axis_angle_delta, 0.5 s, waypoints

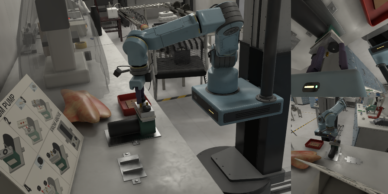R 531 264 122, 0 1 -100, -44 -90 0, 40. Camera 754 1292 570, -21 -89 -40, -96 26 -8

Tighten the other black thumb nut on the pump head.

position: 1.4 -0.2 1.6; rotation: 0.01 0.00 1.00 54.1; gripper: 4.0
